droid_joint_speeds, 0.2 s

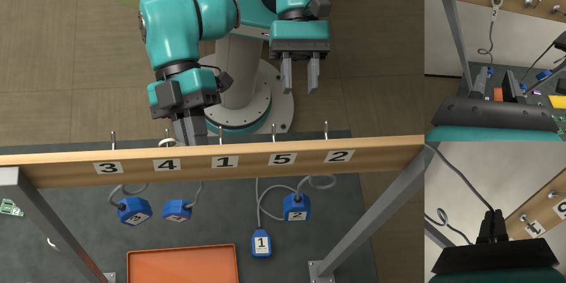R joints -30 44 45 -23 31 -137, 835 27 630, 85 41 -34, -15 80 58, 5. L joints -21 13 106 -111 40 -77, 676 170 593, 95 20 -25, 20 -98 -2, 31. Camera 1169 107 1379, -42 -7 -91, -20 98 2

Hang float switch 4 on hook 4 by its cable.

[0.01, 0.17, -0.33, 0.11, 0.15, -0.13, 1.00, 0.00, 0.00, 0.00, 0.00, 0.00, 0.00, 0.67]
